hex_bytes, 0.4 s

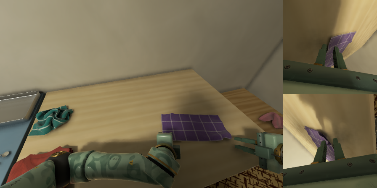R 389 468 228, -30 71 63, -2 66 -75, 19. L 108 467 228, 31 71 63, -3 -66 75, 19. Base. Head 0 42. Camera 1281, 0 67 74, 100 0 0

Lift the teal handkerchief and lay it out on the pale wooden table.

75B6AB70E5B18539BECA6852947671A2E8BE628C80800800800800800
